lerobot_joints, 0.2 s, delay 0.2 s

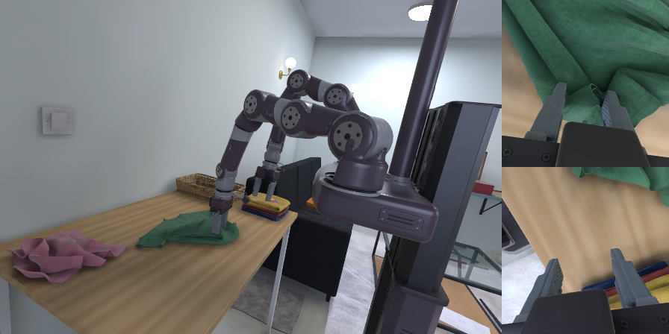R joints 9 38 23 112 63 11 -146, 389 -199 143, 5 17 -98, 97 -26 0, 60. L joints -25 82 -12 89 0 22 30, 472 -2 42, 0 0 -100, 9 -100 0, 46. Torso joints 813. Base. Camera 70 758 463, 37 -91 -19, -91 -40 14
{"right_j1.pos": 8.6, "right_j2.pos": 37.8, "right_j3.pos": 23.3, "right_j4.pos": 112.1, "right_j5.pos": 63.0, "right_j6.pos": 11.3, "right_j7.pos": -146.1, "right_grip.pos": 64, "left_j1.pos": -24.9, "left_j2.pos": 81.5, "left_j3.pos": -12.4, "left_j4.pos": 88.9, "left_j5.pos": -0.2, "left_j6.pos": 21.7, "left_j7.pos": 30.1, "left_grip.pos": 49, "t1.pos": 813.4, "forward.pos": 0.0, "left.pos": 0.0, "turn_left.pos": 0.0}

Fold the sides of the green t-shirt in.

{"right_j1.pos": 8.6, "right_j2.pos": 37.8, "right_j3.pos": 23.3, "right_j4.pos": 112.1, "right_j5.pos": 63.0, "right_j6.pos": 11.3, "right_j7.pos": -146.1, "right_grip.pos": 64, "left_j1.pos": -25.0, "left_j2.pos": 81.6, "left_j3.pos": -12.5, "left_j4.pos": 88.8, "left_j5.pos": -0.3, "left_j6.pos": 22.0, "left_j7.pos": 30.1, "left_grip.pos": 34, "t1.pos": 813.4, "forward.pos": 0.1, "left.pos": 0.0, "turn_left.pos": 0.0}
